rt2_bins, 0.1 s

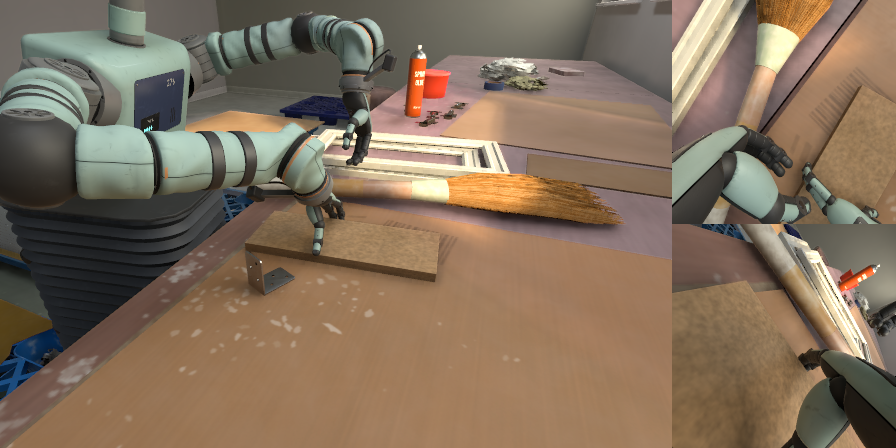R 536 -195 4, 18 -9 -98, 14 99 -6, 81, tips 7 -30 89, 16 105 94, 3 106 94. L 562 -85 132, -20 -79 -57, -25 -52 81, 33, tips 12 -16 105, 18 -62 105, 4 -62 105. Camera 641 -780 362, -13 87 -48, 99 16 1

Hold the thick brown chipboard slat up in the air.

0 128 128 132 128 128 128 0 129 126 126 128 131 126 128 130 127 131 124 121 123 134 139 149 128 128 128 128 128 128 128 128 128
